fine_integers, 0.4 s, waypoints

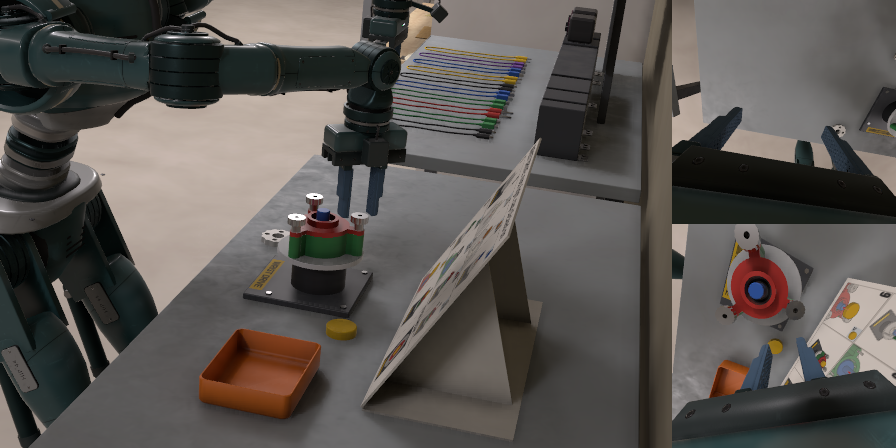R 512 -81 984, -1 0 -100, 77 64 -1, 35. L 440 351 1062, 0 0 -100, 0 -100 0, 110. Base. Camera 841 -1533 1540, -22 90 -37, 96 27 8
51189,-8143,98374,-13353,-28306,78,3482,44018,35149,106200,-31408,-22,-8,11000,0,0,0

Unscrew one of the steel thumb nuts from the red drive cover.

50617,-3529,97918,-20065,-24086,154,3482,44041,35163,106193,-31417,-24,-10,11000,-18,5,-1
